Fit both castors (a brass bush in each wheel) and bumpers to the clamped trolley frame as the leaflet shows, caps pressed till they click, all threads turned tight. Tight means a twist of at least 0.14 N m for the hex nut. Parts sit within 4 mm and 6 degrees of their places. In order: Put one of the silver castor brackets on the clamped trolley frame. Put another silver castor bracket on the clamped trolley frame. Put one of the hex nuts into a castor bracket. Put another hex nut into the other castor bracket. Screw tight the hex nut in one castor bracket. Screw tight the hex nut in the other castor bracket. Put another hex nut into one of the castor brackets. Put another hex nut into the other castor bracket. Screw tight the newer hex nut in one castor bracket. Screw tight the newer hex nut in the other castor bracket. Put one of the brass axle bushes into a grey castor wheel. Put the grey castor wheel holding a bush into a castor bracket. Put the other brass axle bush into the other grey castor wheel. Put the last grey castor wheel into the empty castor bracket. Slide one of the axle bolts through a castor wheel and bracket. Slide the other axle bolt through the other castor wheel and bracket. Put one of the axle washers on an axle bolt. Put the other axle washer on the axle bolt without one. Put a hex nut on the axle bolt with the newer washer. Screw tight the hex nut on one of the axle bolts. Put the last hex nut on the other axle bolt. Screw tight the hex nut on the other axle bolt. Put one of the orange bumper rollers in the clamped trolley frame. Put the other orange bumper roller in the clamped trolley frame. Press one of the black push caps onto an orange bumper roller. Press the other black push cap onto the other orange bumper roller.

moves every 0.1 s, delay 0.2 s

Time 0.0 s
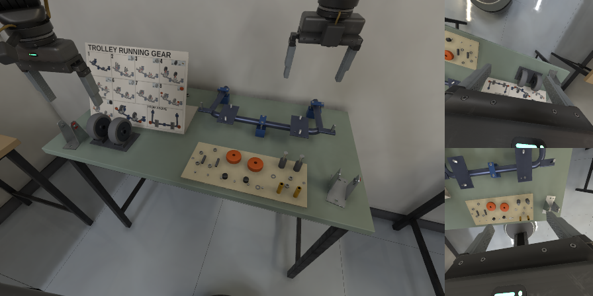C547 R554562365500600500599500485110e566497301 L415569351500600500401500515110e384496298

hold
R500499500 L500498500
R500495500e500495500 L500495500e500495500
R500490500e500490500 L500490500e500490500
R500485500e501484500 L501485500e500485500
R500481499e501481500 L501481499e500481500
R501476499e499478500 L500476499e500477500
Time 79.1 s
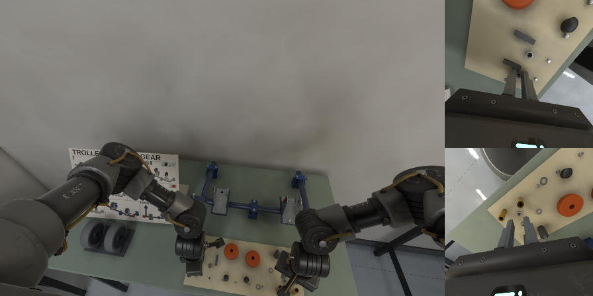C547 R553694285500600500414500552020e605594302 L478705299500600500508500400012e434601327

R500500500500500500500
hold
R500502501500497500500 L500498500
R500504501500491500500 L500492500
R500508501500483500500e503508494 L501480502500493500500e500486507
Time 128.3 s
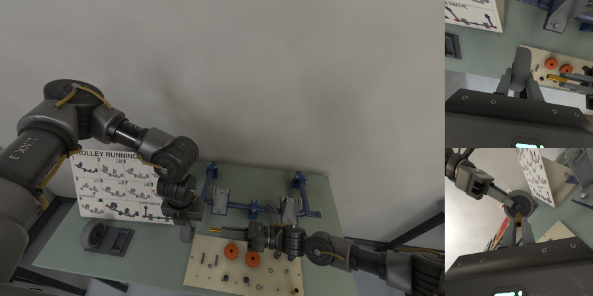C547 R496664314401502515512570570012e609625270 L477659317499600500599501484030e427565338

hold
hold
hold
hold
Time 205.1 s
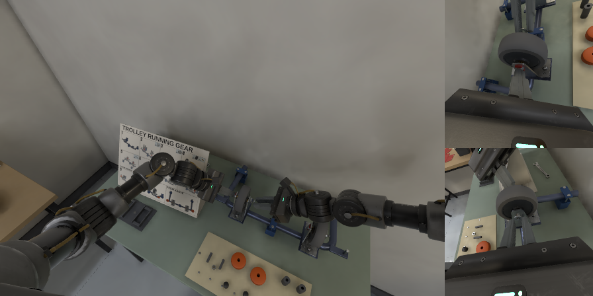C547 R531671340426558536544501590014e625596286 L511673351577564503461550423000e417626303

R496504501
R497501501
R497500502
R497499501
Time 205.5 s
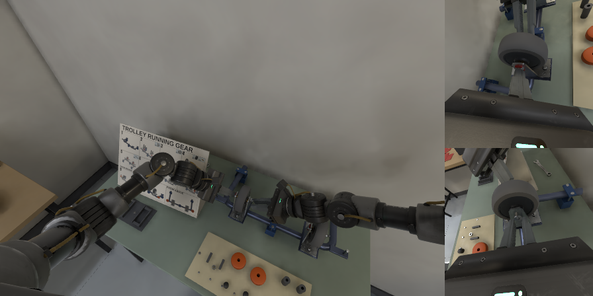C547 R529674341426557536544501590014e623598286 L511673351577564503461550423000e417626303

hold
R500500500
hold
hold
R499500501
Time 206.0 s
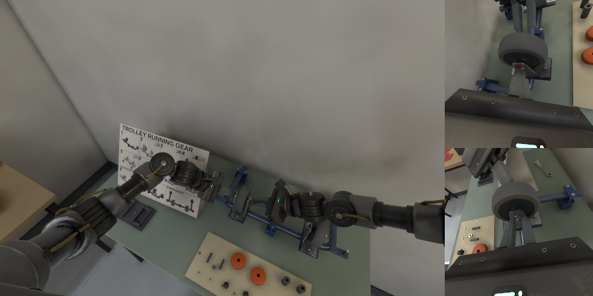C547 R528674342426558536544501590014e622598287 L511673351577564503461550423000e417626303

R497500502
R496500503
R497500502
R498499501
hold
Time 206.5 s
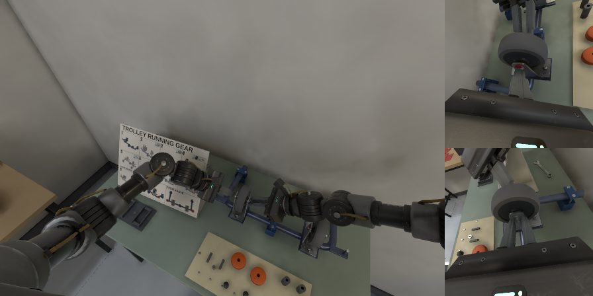C547 R527674342426558536544501590014e621598288 L511673351577564503461550423000e417626303

hold
R498499501501500500510
hold
hold
hold
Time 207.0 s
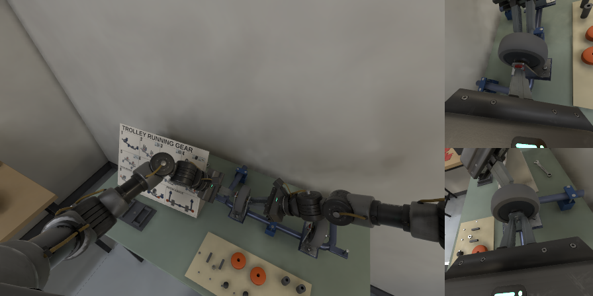C547 R527674342427558536544500590014e621598288 L511673351577564503461550423000e417626303

hold
hold
hold
hold
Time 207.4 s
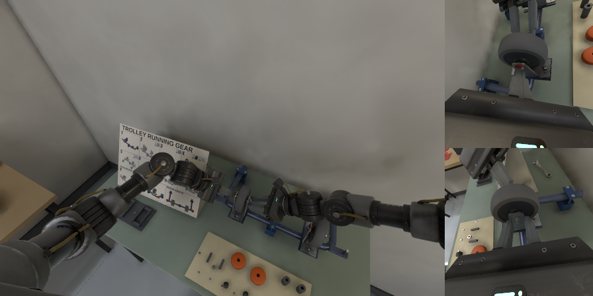C547 R527674342427558536544500590024e621598288 L511673351577564503461550423000e417626303

R498496500 L500497498
R500491499 L496494498
R503480495503497498500e510483502 L490483498502501497500
R507468488509492493500 L483466498506501493500
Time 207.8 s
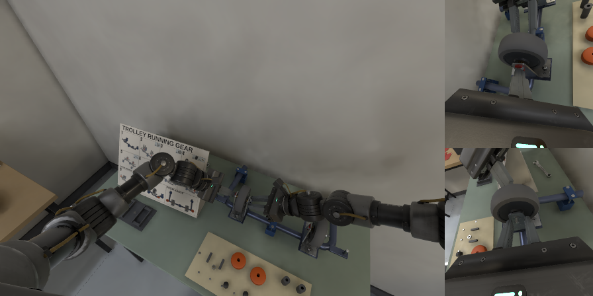C547 R527673342427558536544500590024e622598288 L511672351577564503461551423000e416626303

R507464479518484486500 L492453494511501489500
R505473469526476480500 L514451487514501485500
R502485462530470476500 L537458480514502484500
R501493459531467475500 L551468478512502487500
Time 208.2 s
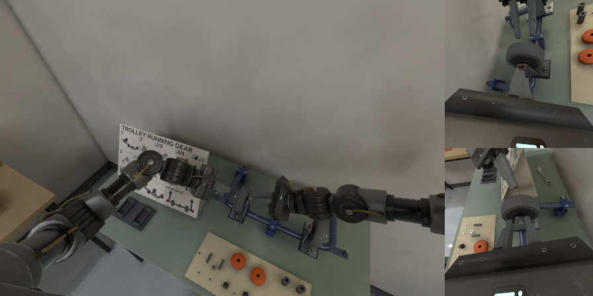C547 R529662337429561535530480593024e629587288 L507659349583556508466561429000e408627298

R500499458530466475500e501487505 L558481478507502491500
R499503457529465475500e497490507 L559491477503502495500
R497507456529464475500e494496508 L558501476499502498500
R497509456528463475500 L555508475495502501500
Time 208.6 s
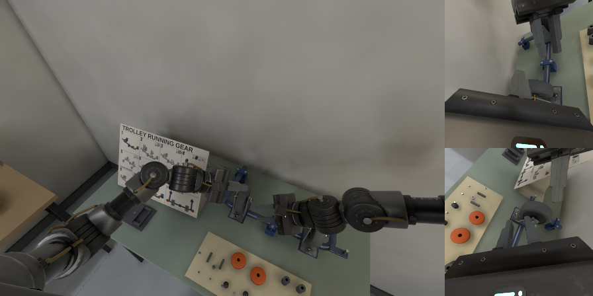C547 R529659321436570533477442578024e629581290 L526648341591541512475575439000e419634293

R496513455526462476500 L555517475491502504500
R497515455525461476500 L552524476488502507500
R497520455524460477500e489527497 L548533478487501510500
R497524455523458477500e488534493 L543540480486501511500e556499492
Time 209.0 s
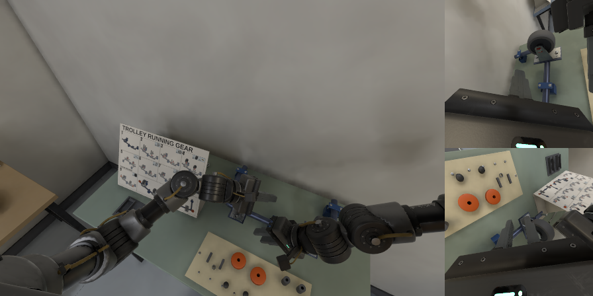C547 R528663304445578530428437529024e626584292 L548652331590543506471569434000e439636293

R497529456521458477500 L535541482487501509500e552500485
R497533456520457477500 L527535484491501506500
R497539458519457478500e487547476 L516524490
R496546461518457479500e489551468 L507511496
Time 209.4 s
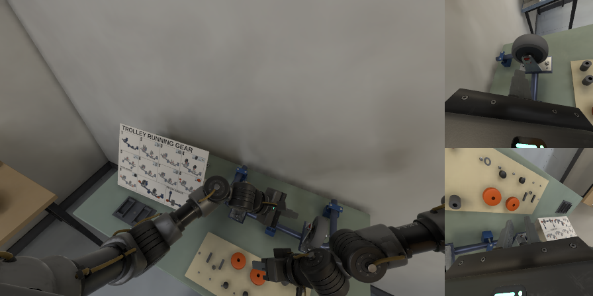C547 R527673286455585527413464466024e619598289 L564667324584554496462552423000e457635290

R497547468514463483500e489543469
R498542478509475489500e493533471
R500529490504488495500e500523474
R501516496e502513483
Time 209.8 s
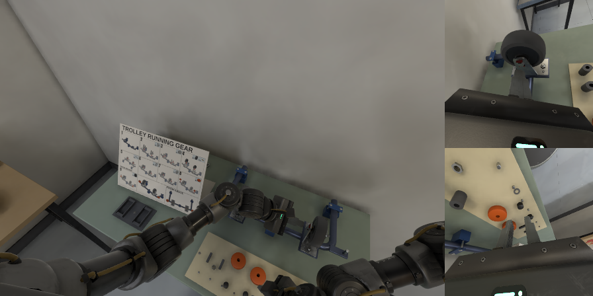C547 R526690272464590524439496421024e615615278 L568672322583556495461551423000e460635289

R501504500501499500500e502503495
Re500500499
hold
hold
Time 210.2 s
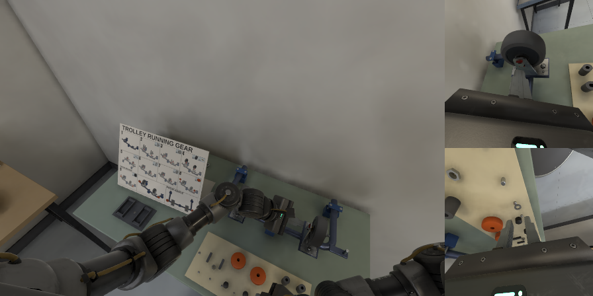C547 R526696270464590524444500417024e616618273 L568672322583556495461551423000e459635289

hold
hold
R499500500
hold
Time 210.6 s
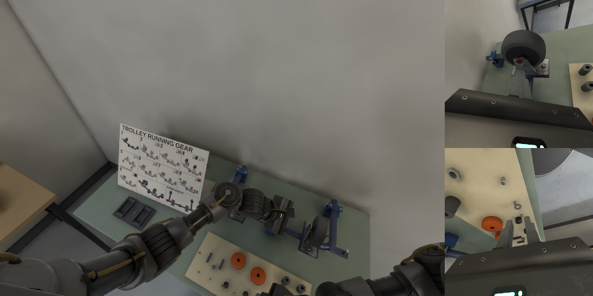C547 R526696270464590524444500417024e616618273 L568671322583556495461551423000e459635289

R499499500
hold
hold
hold
